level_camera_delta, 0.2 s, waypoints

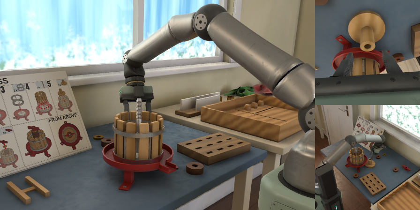R -53 318 1068, 13 89 -43, 96 0 29, 62. Base. Camera 434, 1 23 97, 100 -3 0

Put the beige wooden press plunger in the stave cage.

R500512499497503500500 B500500500
